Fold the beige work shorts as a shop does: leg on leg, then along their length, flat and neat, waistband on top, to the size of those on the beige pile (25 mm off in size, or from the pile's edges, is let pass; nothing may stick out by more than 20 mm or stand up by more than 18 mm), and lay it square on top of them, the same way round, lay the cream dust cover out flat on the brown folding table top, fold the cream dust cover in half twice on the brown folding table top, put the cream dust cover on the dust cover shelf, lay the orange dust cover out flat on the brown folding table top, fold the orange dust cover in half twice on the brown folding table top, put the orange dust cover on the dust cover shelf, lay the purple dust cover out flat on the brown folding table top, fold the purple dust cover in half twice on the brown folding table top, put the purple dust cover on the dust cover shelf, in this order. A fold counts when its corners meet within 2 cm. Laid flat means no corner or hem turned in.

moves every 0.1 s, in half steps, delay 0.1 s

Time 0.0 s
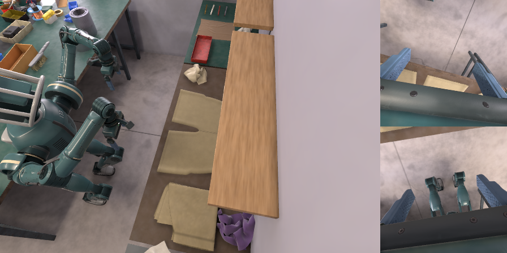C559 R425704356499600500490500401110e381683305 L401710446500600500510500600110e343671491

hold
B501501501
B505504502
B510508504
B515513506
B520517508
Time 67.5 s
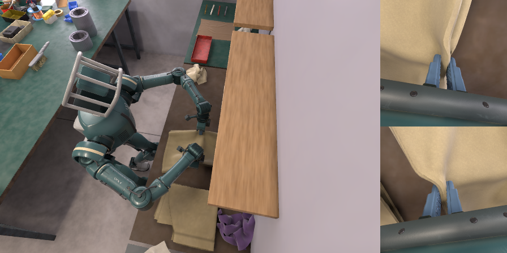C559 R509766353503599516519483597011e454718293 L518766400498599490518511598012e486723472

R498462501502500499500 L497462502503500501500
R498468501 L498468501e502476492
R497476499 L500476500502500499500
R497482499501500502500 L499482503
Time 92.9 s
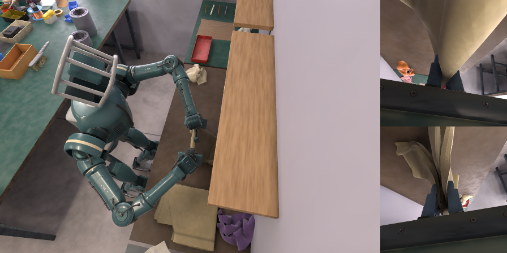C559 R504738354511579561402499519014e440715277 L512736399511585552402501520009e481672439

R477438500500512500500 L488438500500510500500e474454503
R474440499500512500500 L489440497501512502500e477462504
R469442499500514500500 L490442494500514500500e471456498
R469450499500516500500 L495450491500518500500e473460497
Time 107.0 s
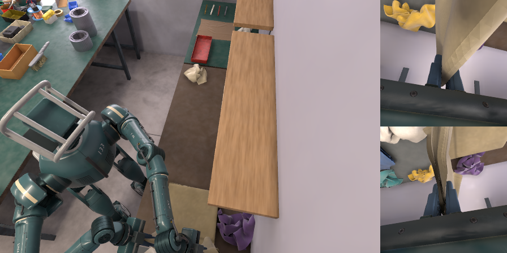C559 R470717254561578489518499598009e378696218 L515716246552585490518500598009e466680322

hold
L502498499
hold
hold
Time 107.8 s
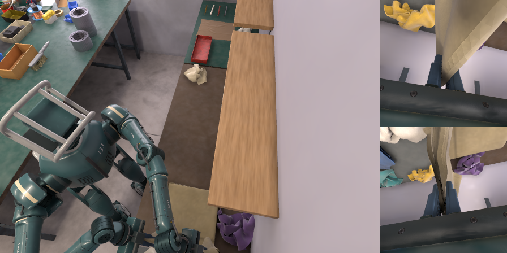C559 R470717254561578489518499598009e378696218 L515716245552585490518500598009e465680322

hold
hold
hold
hold
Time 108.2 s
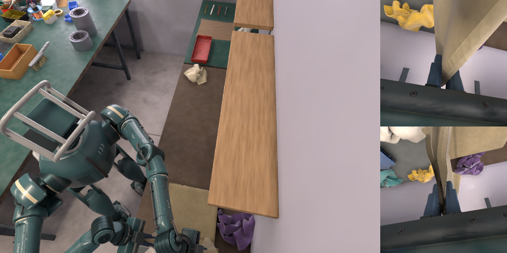C559 R470717254561578489518499598009e378696218 L515716245552585490518500598009e465680322

hold
hold
hold
hold
R498508501 L500508500
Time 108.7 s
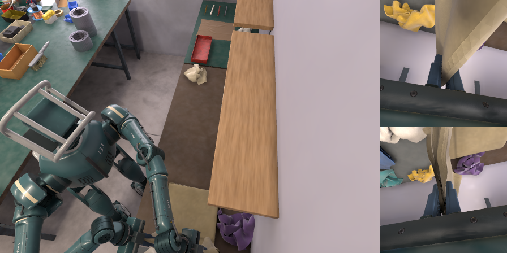C559 R470717254561578489518499598009e378696218 L515716245552585490518500598009e465680322

R498518501 L499518503
R499528505 L500530504
R499534510 L502538508
R500538512 L502542511
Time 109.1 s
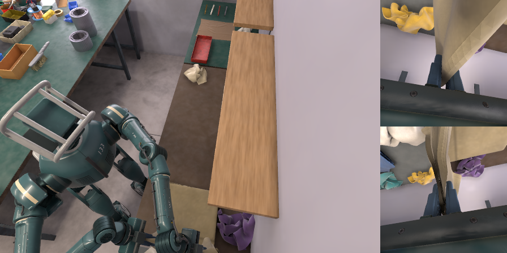C559 R470723255561578489518499598009e378699217 L515722246552585491518500598009e469681324

R501540513 L503540512498500501500e523498519
R501538518498500501500 L505538516
R503536521 L505536520496500500500
R505532525496500500500e517504506 L505534525496500500500
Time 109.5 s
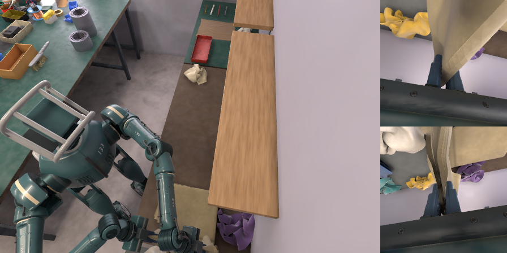C559 R470731258561579489518500598009e380702218 L516731250552585489518502598009e475680330

R505530529496500500500 L507528528496500500500
R506528534496500500500 L508526530496502500500
R506528534 L508526534497500502500
R506526534497500502500 L508526534497500502500
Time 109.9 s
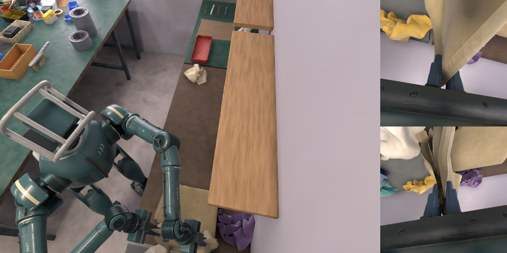C559 R472738265561578486518503598009e386704220 L517737256552585486518505598009e481680338

R505526532497500502500 L509526532
R506526531496502500500 L510526533497500499500e518494531
R507528533496500500500 L509528532496500500500
R506528531494500501500 L509526532492500502500
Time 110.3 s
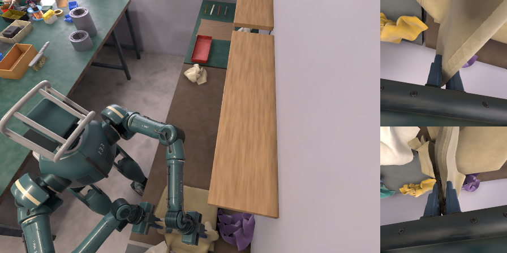C559 R473744272560578484518506598009e392706224 L519743263551584484518507598009e485679345

R505526529490500503500 L511528531490500503500
R505526529488500503500 L510528529490500503500
R506526531489500502500 L510526529489500502500
R506526531489500502500 L508526530489500502500
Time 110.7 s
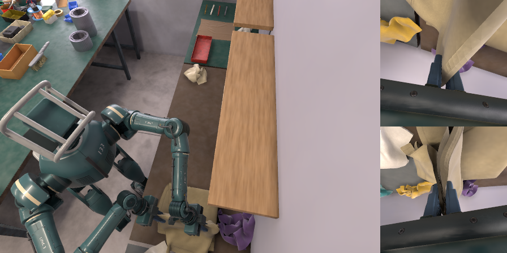C559 R475750279559578478518514597009e400707229 L520749270550584478518515597009e490680354

R506526531489500502500 L508526530489500502500
R505528529490502503500 L508528530489500502500
R505526529490502503500 L508528530490500503500e514506536
R506524527489500502500 L509524527492500502500
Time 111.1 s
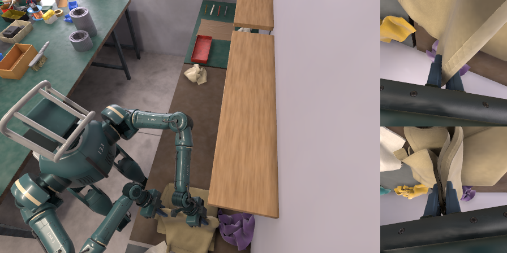C559 R476755285558577472518521596009e408709236 L522755277549583471518523596009e493682362

R504520523491500501500 L507518524491500501500
R504516519494500501500 L507516519494500501500
R503510512497500502500 L505510513496500500500
R500506507 L503506505
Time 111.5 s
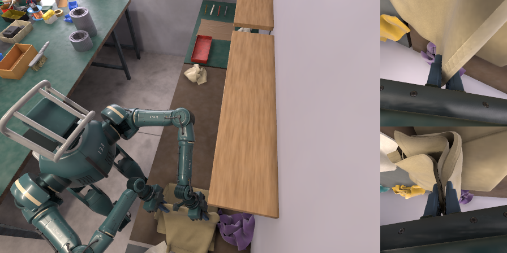C559 R477759289557576469517526595009e412710240 L523758281548581467518528594009e495684368

hold
hold
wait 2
R501504506496500500500 L503504505497500502500
R503512512492500502500 L504510511494500501500e509518523
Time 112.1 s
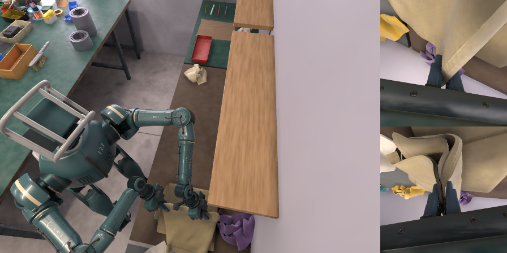C559 R477759290557576468518527595009e413711241 L523758281548581467518528594009e496684369

R505518520490500503500 L505518520490500503500e514532536
R506522522488500503500 L504524523488500503500e513532543
R507524524485500502500 L507524524485500502500
R506524527485500502500 L505524525486500504500
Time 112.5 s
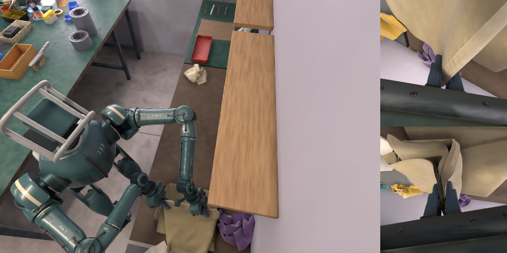C559 R478764294556574462517535592009e418712249 L524762286547579460517536592009e498690377

R506524527483500503500 L506526527486500504500
R506524527484500505500 L506524527483500503500
R508522526484500505500 L505522525481500504500
R506520527481500504500 L505520525481500504500
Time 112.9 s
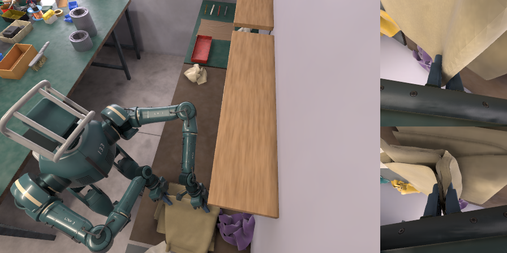C559 R480769300554570453516546587009e423714259 L525768291545575451516547587009e499696388

R506520527479500503500 L506520527481500504500
R504518528480500505500 L506518527480500505500
R504516528481500504500 L506516527480500505500
R506514527481500504500 L506514527481500504500
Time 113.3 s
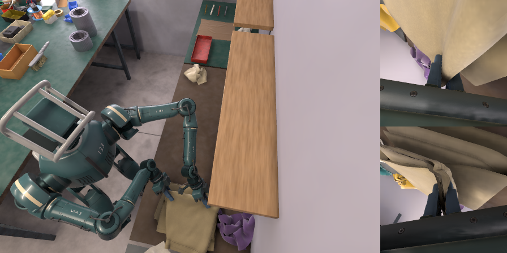C559 R481773306552563443515559579009e427716272 L526772297543568441514560579009e497703399

R508510526483498503495e501542538 L506510522483500503500
R505508520486498504500e488580523 L506508518486500504500
R500506512490500503500e483578514 L504506511488500503500
R500506507494500501500e485554511 L502502508492500502500
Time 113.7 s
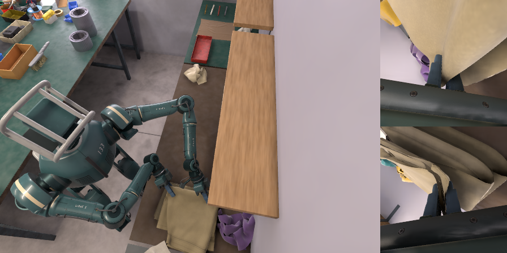C559 R482774310551557435513569571009e426728278 L527773301541561433513569571009e495708406

Re491534508
hold
hold
hold
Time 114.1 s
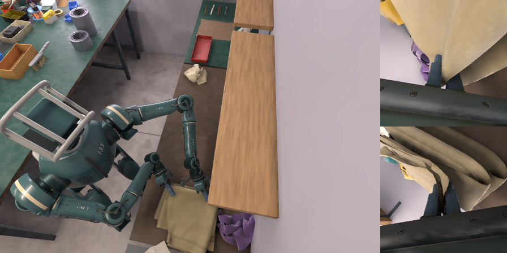C559 R482774310551555434513571569008e424732279 L527774302541560431513571569009e495709407

hold
R499502505505498501500 L501498502
R499500505507498500500e503488494 L501494502501498497500
R499500503507500500500 L501494502
R499498503507500500500e503486494 L501494502502500499500
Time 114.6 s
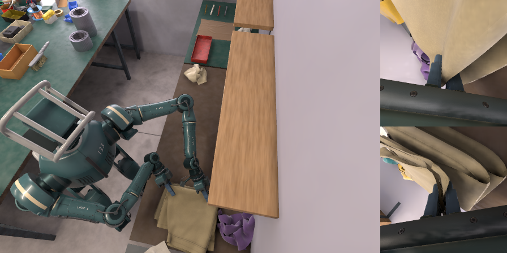C559 R482774310551556435513570571008e425731278 L527773302542560432513570570009e495709407

Re504488495
hold
hold
hold
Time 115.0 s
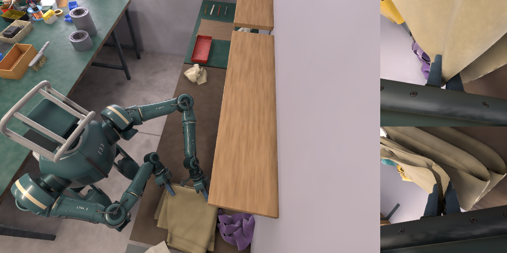C559 R482774311551557436513568572008e425729278 L527772302542560432513570570009e495708407

hold
R500502500 L500500500
R498502497 L498500497 B499501501
R498502492 L497500490 B499503502
R496502486500502500500 L497500483 B498504504
R496502481 L496500477500502500500e508494477 B497505505
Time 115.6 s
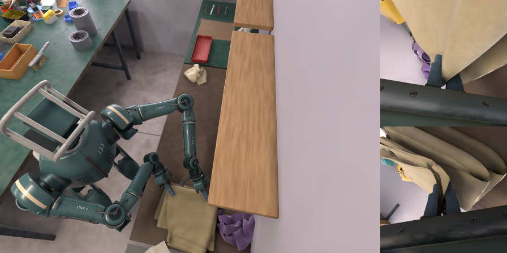C559 R482774311552557436513568572008e426729278 L527772302542560432513570570009e495708407

R494500478501502502500 L494500473 B496506506
R493502472503504501500 L493500467500504500500 B496508507
R493502467502504499500 L491500461500504500500 B495509509
R491500464500504500500 L489500458500504500500 B494510510
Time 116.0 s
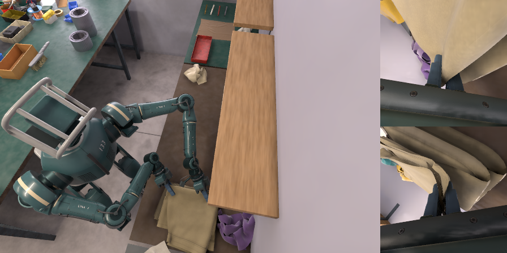C559 R482774310551558436513568572008e427729277 L527772302542561432513570570009e497708407

R490500459500504500500 L488500456500504500500 B494511510
R488502456500506500500 L490500450500504500500 B494512511
R489502453501506502500 L489500444500504500500e508498447 B493512512
R488500451501506502500 L486498444499506498500e507496445 B492513513
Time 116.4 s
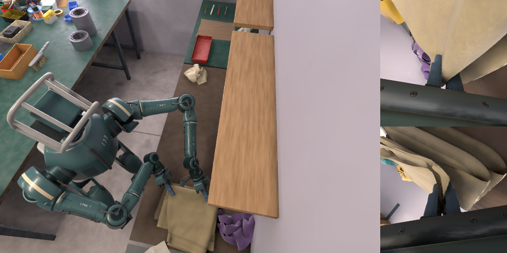C559 R482774311551557436513568572008e428728277 L527773302542561433513570571009e497708407

R486500448502506499500 L485498442499506498500 B492513513
R488502447500506500500 L487502441500506500500 B492514513
R487502445500506500500 L486500439500506500500 B492514514
R485502446500506500500 L486498439498506501500 B492514514
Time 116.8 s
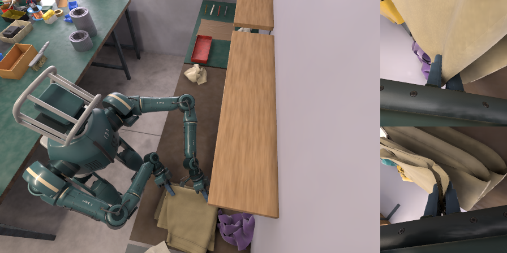C559 R482774310551558436513568572008e428727277 L527772301542561432513569571009e497708407

R487500445500506500500 L486500439500504500500 B492514514
R487502445501506502500 L486500439500504500500e498496441 B492514513
R486502448501506502500 L485500442500506500500 B492514513
R487500450502506499500 L486500444500506500500 B492513513
